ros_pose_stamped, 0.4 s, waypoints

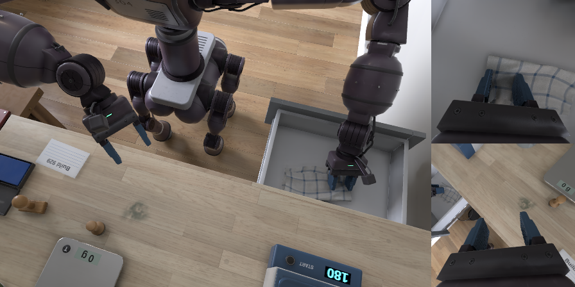R 630 157 1065, 42 56 -72, 79 -61 -1, 60. L 469 684 782, 55 14 -83, 26 -97 0, 40. Camera 813 417 1625, -40 -14 -91, -29 96 -2
right_pose: {position: {x: 0.6303, y: 0.1573, z: 1.0655}, orientation: {x: -0.832, y: -0.407, z: -0.336, w: 0.171}}
right_gripper: {position: 0.0604}
left_pose: {position: {x: 0.4690, y: 0.6845, z: 0.7822}, orientation: {x: -0.947, y: -0.127, z: -0.293, w: 0.037}}
left_gripper: {position: 0.0396}

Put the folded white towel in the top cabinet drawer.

right_pose: {position: {x: 0.6312, y: 0.1582, z: 1.0655}, orientation: {x: -0.830, y: -0.413, z: -0.333, w: 0.171}}
left_pose: {position: {x: 0.4686, y: 0.6841, z: 0.8243}, orientation: {x: -0.948, y: -0.128, z: -0.290, w: 0.034}}
left_gripper: {position: 0.0521}
